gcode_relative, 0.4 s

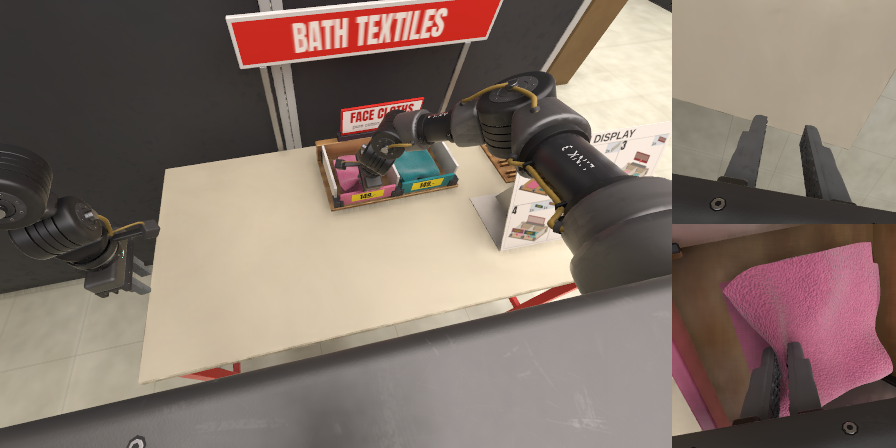R 675 -215 46, 45 1 -89, 89 3 45, 8. L 400 328 172, 0 0 -100, -99 -11 0, 30. Base. Head -12 58. Camera 118 -14 721, 52 -11 -85, -21 -98 0

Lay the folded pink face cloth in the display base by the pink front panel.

T1 G91 G1 X-0.7 Y0.4 Z0.0 A0.1 B0.3 C0.0 S34.4
